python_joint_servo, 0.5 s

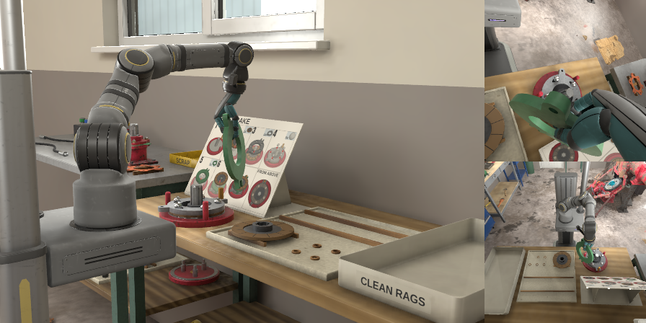R joints -51 51 -71 64 -123 -97 59, 517 131 251, 20 -40 -89, -36 82 -45, 0, tips 12 36 103, 20 45 105, 4 41 102. Torso joints 570. Base. Camera -529 -1175 460, 63 76 -17, 77 -64 0
arm.servo_j([-0.883, 0.890, -1.243, 1.113, -2.151, -1.701, 1.023])
arm.gripper.move(0.000)
arm.move_thumb(0.012, 0.036, 0.103)
arm.move_index(0.020, 0.045, 0.105)
arm.move_middle(0.004, 0.041, 0.102)
torso.move(0.570)
base.move(0.000, 0.000, 0.000)

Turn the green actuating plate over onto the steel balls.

arm.servo_j([-1.147, 0.902, -1.301, 1.153, -2.307, -1.587, 0.854])
arm.move_thumb(0.012, 0.055, 0.094)
arm.move_index(0.017, 0.033, 0.100)
arm.move_middle(0.004, 0.030, 0.095)
